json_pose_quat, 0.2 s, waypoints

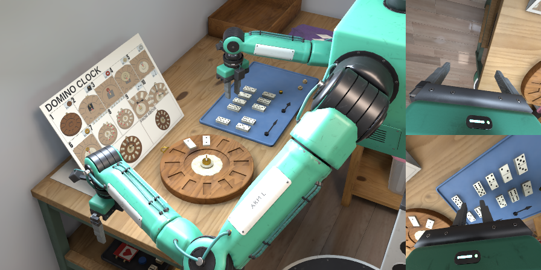R 586 -294 99, 0 0 -100, -37 -93 0, 31. L 574 401 122, 0 0 -100, 0 -100 0, 110. Base. Camera -80 1058 1155, 39 -66 -64, -87 -49 -2
{"right": {"position": [0.586, -0.294, 0.099], "rotation": [0.001, -0.982, 0.188, 0.000], "gripper": 0.031}, "left": {"position": [0.574, 0.401, 0.122], "rotation": [0.001, 1.000, 0.000, -0.001], "gripper": 0.110}, "base": [0.000, 0.000, 0.000]}

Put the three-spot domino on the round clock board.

{"right": {"position": [0.589, -0.356, 0.089], "rotation": [0.001, -0.996, 0.088, 0.001]}, "left": {"position": [0.575, 0.401, 0.122]}}
